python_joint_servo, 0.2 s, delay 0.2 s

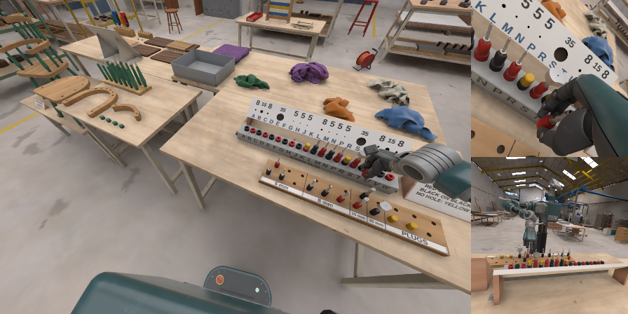R joints 80 79 -94 107 53 -53 57, 534 -376 115, 0 0 -100, 97 -24 0, 10, tips 15 31 124, 25 56 126, 5 58 125, -10 43 56, -22 42 51. Torso joints 740. Base. Camera 125 10 614, 60 14 -79, 22 -98 0
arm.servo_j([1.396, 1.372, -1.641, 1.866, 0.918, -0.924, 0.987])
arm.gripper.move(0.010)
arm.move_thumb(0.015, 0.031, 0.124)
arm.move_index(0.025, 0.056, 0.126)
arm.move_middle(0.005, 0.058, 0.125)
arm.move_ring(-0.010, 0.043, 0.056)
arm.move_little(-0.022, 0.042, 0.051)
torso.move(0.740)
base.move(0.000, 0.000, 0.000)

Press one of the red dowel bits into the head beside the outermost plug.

arm.servo_j([1.453, 1.296, -1.691, 1.579, 1.079, -0.819, 0.768])
arm.gripper.move(0.000)
arm.move_thumb(0.018, 0.052, 0.117)
arm.move_index(0.022, 0.044, 0.121)
arm.move_middle(0.005, 0.048, 0.120)
arm.move_little(-0.021, 0.041, 0.052)
torso.move(0.739)
